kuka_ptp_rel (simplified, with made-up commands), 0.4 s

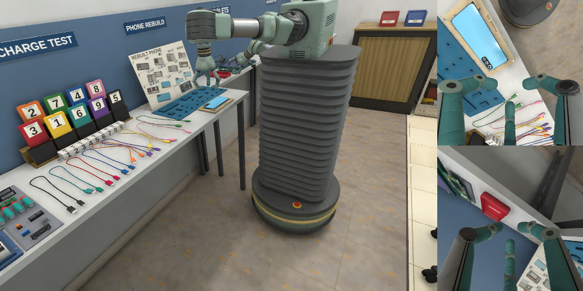R joints 23 23 -31 128 40 -114 -19, 538 -181 877, 77 -3 -63, -4 100 -9, 30, tips 0 -23 147, 20 12 147, -20 11 146. L joints 112 66 -118 128 -116 94 -149, 373 324 934, 0 1 -100, -100 0 0, 46, tips 0 31 133, 27 -16 133, -27 -16 133. Torso joints 350. Base. Camera -300 1203 1310, 50 -68 -54, -83 -55 -8

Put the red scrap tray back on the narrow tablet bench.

END
